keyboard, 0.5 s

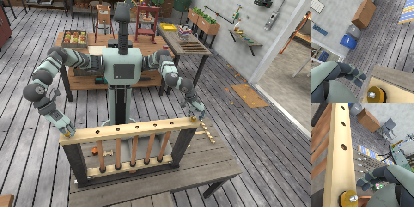R -297 640 450, 0 100 -1, 89 0 -45, 45, tips 12 11 104, 20 68 105, 5 70 105, -8 34 55. L 311 640 615, 0 100 0, -99 0 17, 48, tips 13 -12 104, 20 -74 105, 5 -72 105, -8 -34 55. Base. Camera 1814, 10 68 73, 99 -15 0

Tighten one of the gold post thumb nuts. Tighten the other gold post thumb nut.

R> d1 f15 x35 thumb 1 8 -1 index 0 -7 0 middle 0 -8 -1 L> a1 f15 x31 thumb 0 -4 0 index 0 17 0 middle 0 14 0
